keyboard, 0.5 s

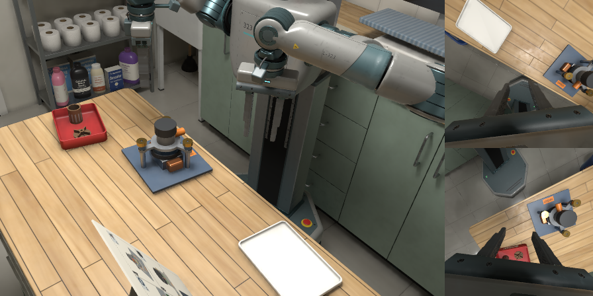R -182 592 1068, 0 100 -1, 9 -1 -100, 72. L 122 598 830, 0 100 0, -98 -1 21, 52. Camera 777, 3 62 79, 100 -5 0

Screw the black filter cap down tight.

R> a3 f4 w5
